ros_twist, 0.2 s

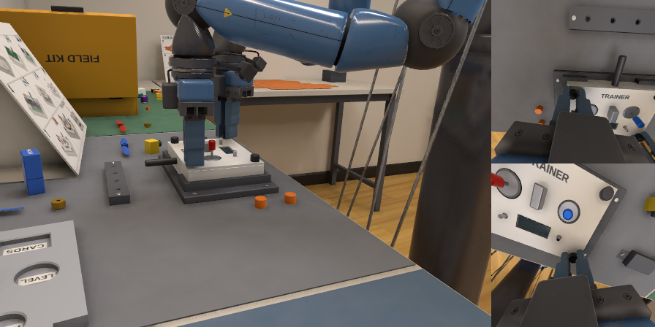R 375 -120 63, 0 0 -100, 64 -77 0, 14. L 464 46 63, 0 0 -100, -3 -100 0, 14. Base. Camera 543 634 238, -26 -92 -30, -96 26 3

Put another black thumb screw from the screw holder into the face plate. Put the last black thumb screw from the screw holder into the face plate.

right_twist: {linear: {x: -0.002, y: -0.001, z: -0.001}, angular: {x: -0.01, y: -0.02, z: -2.05}}
right_gripper: {position: 0.000}
left_twist: {linear: {x: 0.003, y: 0.003, z: -0.001}, angular: {x: 0.00, y: 0.00, z: -2.07}}
left_gripper: {position: 0.000}
cmd_vel: {linear: {x: 0.000, y: 0.000}, angular: {z: 0.00}}
